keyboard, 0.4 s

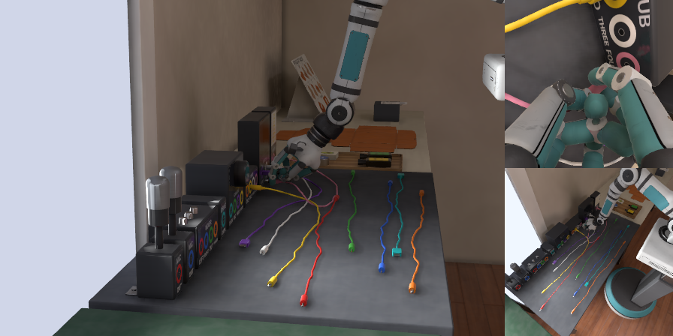R 68 482 2027, -62 77 13, -5 -20 98, 15, tips 0 13 126, 14 -7 148, 10 14 147, 14 -10 105, 22 8 81. Base. Camera 519, 0 21 98, 100 0 0

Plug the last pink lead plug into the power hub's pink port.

> a16 w5 j1 z9
